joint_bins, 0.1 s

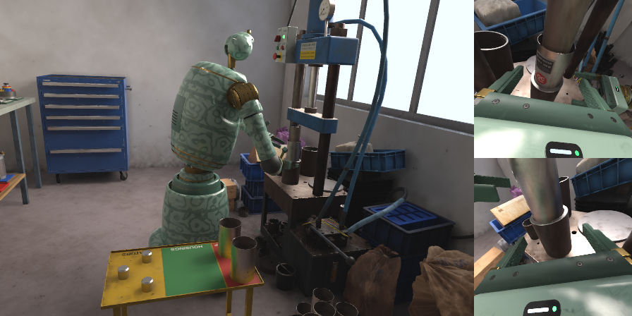R joints 39 19 -67 87 -50 -25 -86, 561 41 600, 77 60 -23, 61 -79 -1, 110. L joints 50 58 -68 111 -22 -14 -96, 574 157 686, 72 -62 -33, -65 -76 1, 110. Torso joints 137. Base. Camera -407 -1512 1141, 37 89 -28, 93 -37 5

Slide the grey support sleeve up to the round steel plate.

129 129 128 131 129 126 126 255 129 130 128 132 128 126 129 255 120 128 128 128
